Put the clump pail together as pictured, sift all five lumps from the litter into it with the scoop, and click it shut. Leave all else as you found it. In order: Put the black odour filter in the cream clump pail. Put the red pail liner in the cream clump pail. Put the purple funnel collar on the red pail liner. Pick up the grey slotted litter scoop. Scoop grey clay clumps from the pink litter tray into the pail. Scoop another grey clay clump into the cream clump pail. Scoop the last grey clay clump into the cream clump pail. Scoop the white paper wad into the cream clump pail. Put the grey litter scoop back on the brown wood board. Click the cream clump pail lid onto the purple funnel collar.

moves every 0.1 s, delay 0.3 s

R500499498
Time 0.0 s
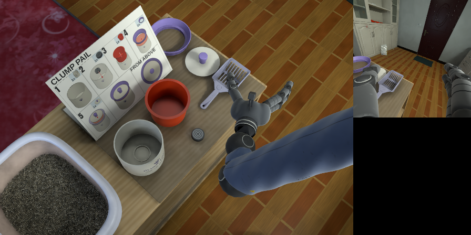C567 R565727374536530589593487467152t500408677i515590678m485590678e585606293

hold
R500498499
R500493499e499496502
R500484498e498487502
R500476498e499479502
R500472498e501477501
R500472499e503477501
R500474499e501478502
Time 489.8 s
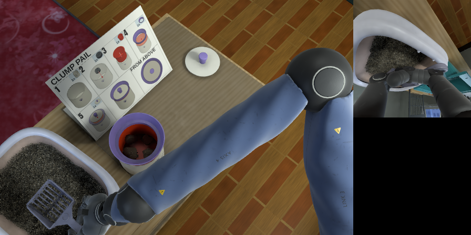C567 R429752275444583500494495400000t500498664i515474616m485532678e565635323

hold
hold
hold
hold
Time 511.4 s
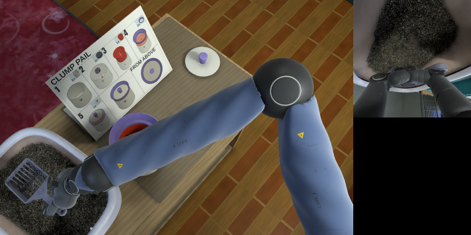C567 R406759295444583500494495400000t500498664i515474618m485532678e551644323

R510482485488499485500e489492491
R510482485488500484500
R510483485488500484500
R510483485488499484500
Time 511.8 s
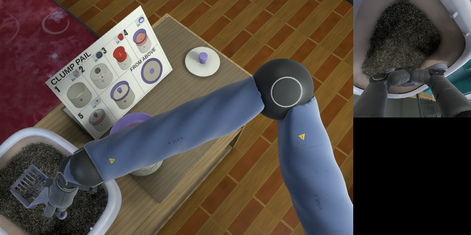C567 R410753290460590486492481402000t500498664i515474618m485532678e549641321

R510483486488499484500
R509483485488499484500
R510484485488499484500
R510484484487499484500
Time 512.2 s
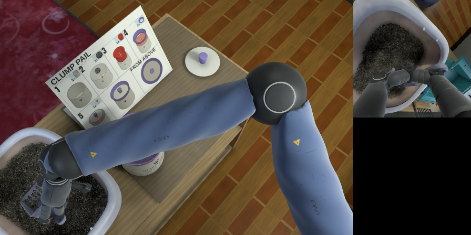C567 R414747284480593470487467407000t500498664i515474618m485532678e543639317

R510484485487499485500
R510484485488499485500
R510484485488499484500
R510485484488499484500
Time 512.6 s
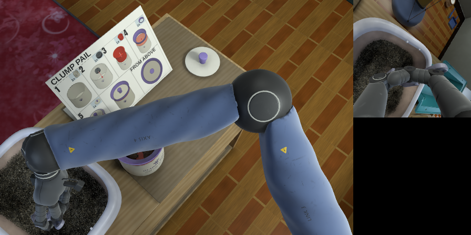C567 R419740278499588453479454414000t500498664i515474618m485532678e536639313

R509487484488499485500
R507493486489499487500
R503501487491499489500
R497516490495499493500
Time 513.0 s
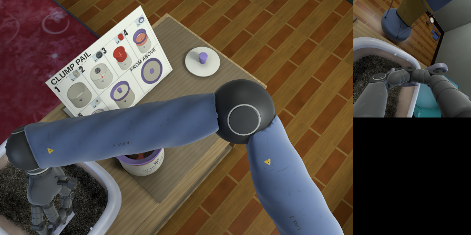C567 R423733272516578439469446422000t500498664i515474618m485532678e527638307

R493527491
R492530492500499500500
R493527492502499503500
R494525492504500505500
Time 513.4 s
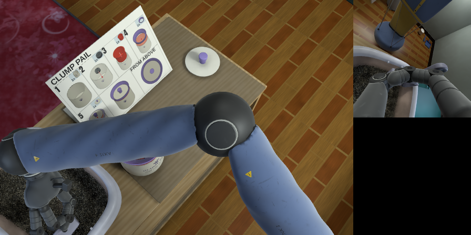C567 R423739268524570433464443426000t500498664i515474618m485532678e518643304

R495523493504500506500
R494521495506499508500e506511511
R493519497507499511500e510507512
R492515501509499513500
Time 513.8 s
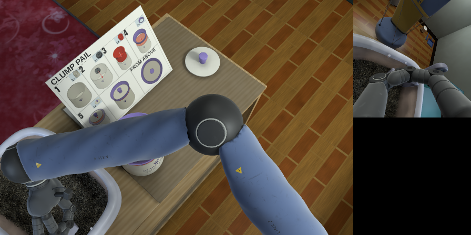C567 R420750265521574436468444424000t500498664i515474618m485532678e518651308

R492513504510499515500
R491513506511500517500i500501502
R490514508511500517500i500502502
R489515508510500517500i500503503
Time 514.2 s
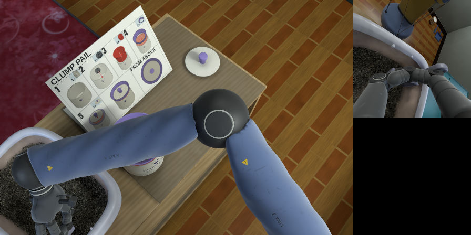C567 R416758266510584446479449417000t500498664i515474618m485532678e523652312

R489516507511500517500i500503503
R493515505511500518500
R496513501511501518500
R498511499511501517500e521503513
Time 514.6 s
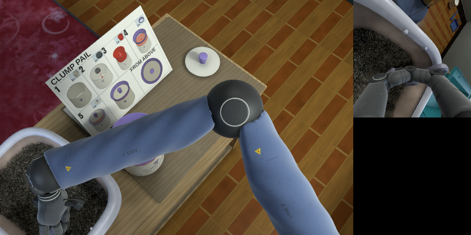C567 R412766270490591459491458410000t500498664i515476620m485533679e530653318

R498510499510501517500e518502511
R495508503510500516500
R492505509509500515500
R488502515509501515500
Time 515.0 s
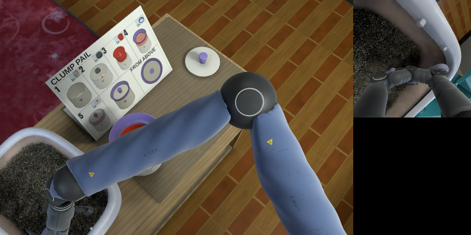C567 R410771271472591471498469405000t500498664i515476620m485533679e536654322

R487499519508501514500
R487497520508501513500
R488495521508501513500e510506507
R491491522508502512500
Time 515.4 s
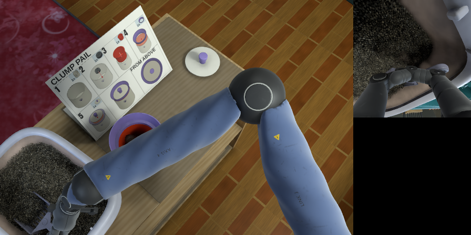C567 R406773276453587483503482402000t500498664i515476620m485533679e541655325

R494486522508502512500
R497482521507503510500i500497497
R501479520506503508500i500495495
R503475516504503506500i500494494e518493504
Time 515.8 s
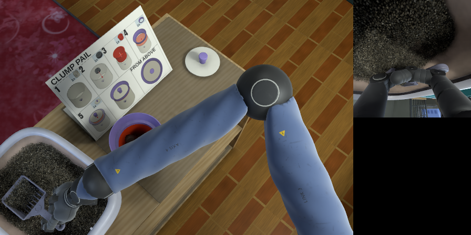C567 R400770287438578494503495400000t500498664i515477621m485533679e548657329

R505474513503503505500i500495495e518491502
R504481506i500498497e511494501
Ri500500499
hold
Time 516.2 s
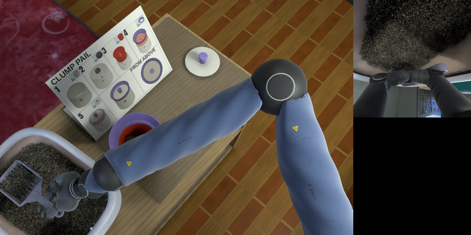C567 R401760295431572502499501400000t500498664i515472617m485532679e555653330

hold
hold
hold
R499498498
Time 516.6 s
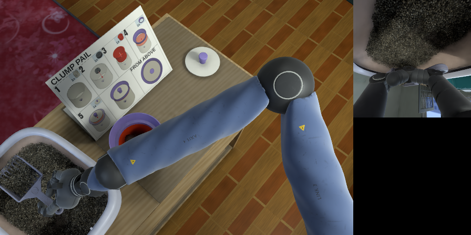C567 R402759296431572502498502400000t500498664i515473617m485532679e556653330

R494498491
R492499488
R507499506500500500500e508503504
R521499524499500499500e526503510
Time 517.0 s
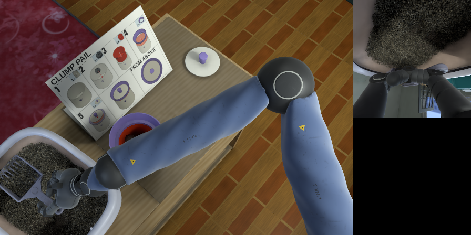C567 R402759296431572502498502400000t500498664i515473617m485532679e556652330

R507498501497500497500e503500501
R484499469496500495500e470498488
R498501489496500493500e490498496
R526501527496500492500i500504503e528502511
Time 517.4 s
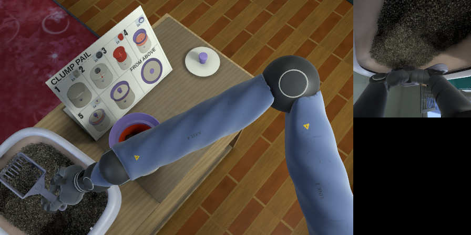C567 R405759300431573502498500400000t500498664i515473617m485532679e559652331

R515497510495500494500i500506505e509501504
R484499468495500494500e466499486
R491501484i500505504e484499494
R520500528i500501501e528504512
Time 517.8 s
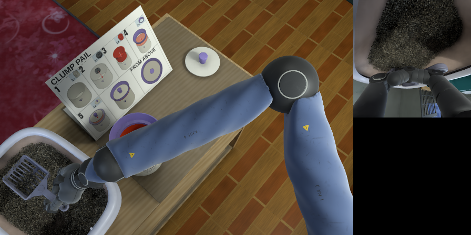C567 R408759300438579497497494400000t500498664i515474618m485532679e559651330

R512496513i500498498e514503507
R482499471e472501490
R489501485e486501496
R520500528e529505513
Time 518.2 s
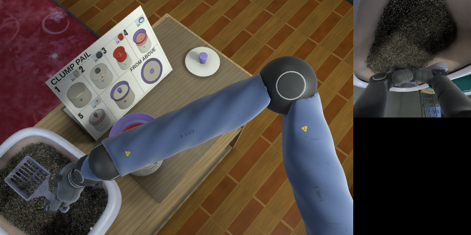C567 R409760299442581494497491400000t500498664i515479622m485532679e558650329

R515496518i500496498e519505509
R486498477i500495497e477502492
R480500472i500494496
R498500497i500498499
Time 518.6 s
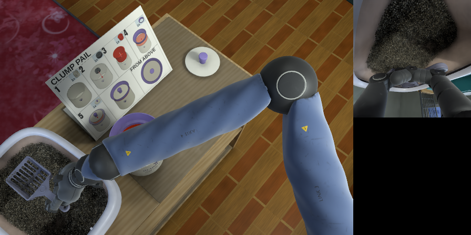C567 R409760300442581494497491400000t500498664i515476620m485532679e558650329

R510498511i500501500
R508498507i500502501
hold
R498499498
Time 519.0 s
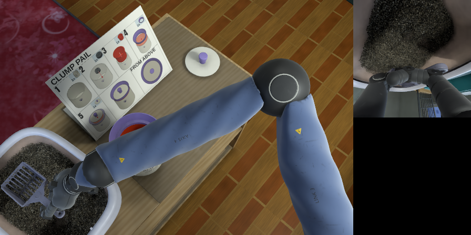C567 R405760294442581494497491400000t500498664i515472618m485532679e553650327

hold
hold
hold
hold
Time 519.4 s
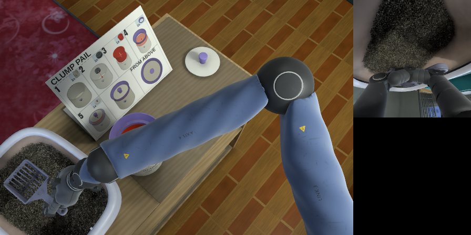C567 R406760295442581494497491400000t500498664i515474619m485532679e555651328

hold
hold
hold
hold
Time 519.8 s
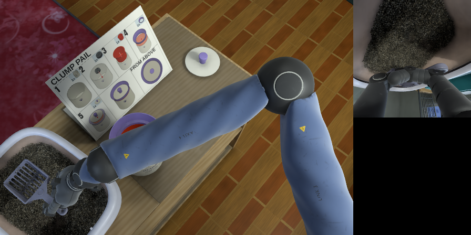C567 R406760295442581494497491400000t500498664i515474619m485532679e555651328

hold
hold
hold
hold
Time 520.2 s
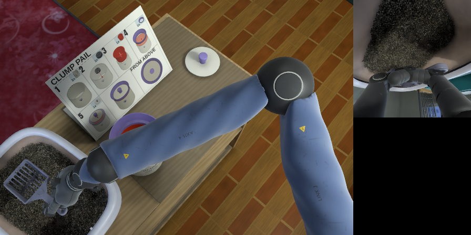C567 R406760295442581494497491400000t500498664i515474619m485532679e555651328

hold
hold
hold
hold
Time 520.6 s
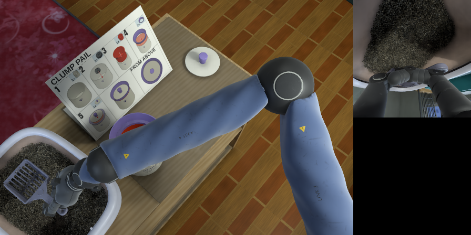C567 R406760295442581494497491400000t500498664i515474619m485532679e555651328

hold
hold
hold
hold
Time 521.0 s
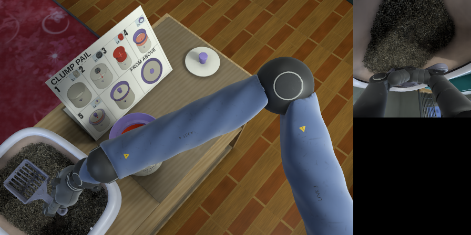C567 R406760295442581494497491400000t500498664i515474619m485532679e555651328

hold
hold
hold
hold
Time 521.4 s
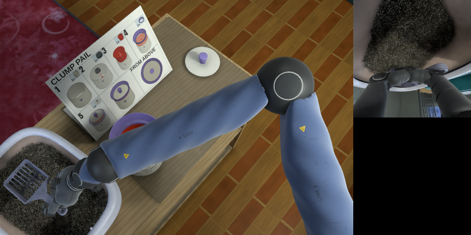C567 R406760295442581494497491400000t500498664i515474619m485532679e555651328

hold
hold
hold
hold
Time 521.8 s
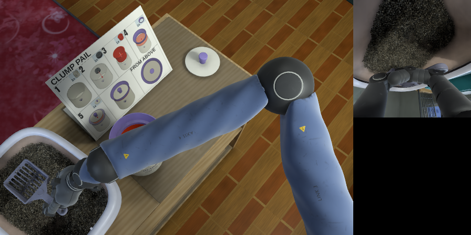C567 R406760295442581494497491400000t500498664i515474619m485532679e555651328

hold
hold
hold
hold
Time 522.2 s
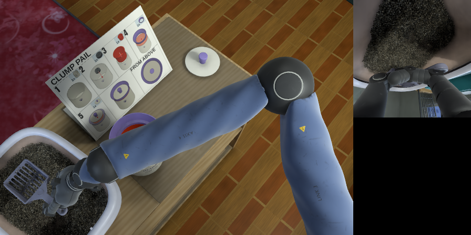C567 R406760295442581494497491400000t500498664i515474619m485532679e555651328

hold
hold
hold
hold
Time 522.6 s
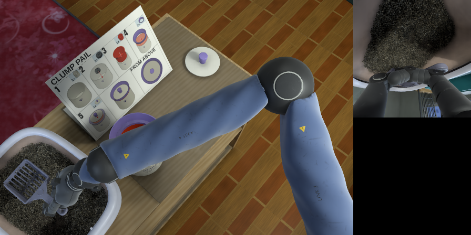C567 R406760295442581494497491400000t500498664i515474619m485532679e555651328

hold
hold
hold
hold
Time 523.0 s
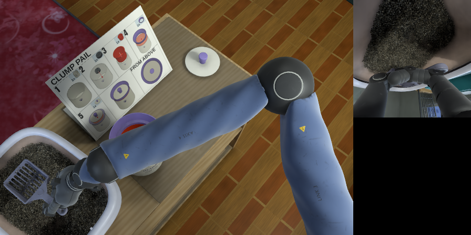C567 R406760295442581494497491400000t500498664i515474619m485532679e555651328

hold
hold
hold
hold
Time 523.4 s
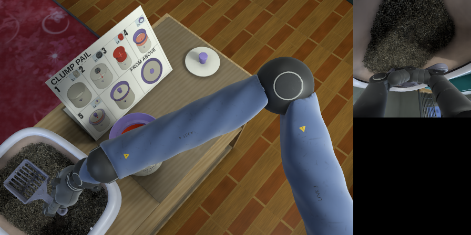C567 R406760295442581494497491400000t500498664i515474619m485532679e555651328

hold
hold
hold
hold
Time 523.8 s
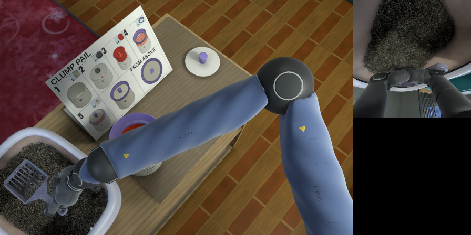C567 R406760295442581494497491400000t500498664i515474619m485532679e555651328

R499492502495502495500
R498485506489504489500
R496480507487505487500e488495493
R496480507487505487500e485494491
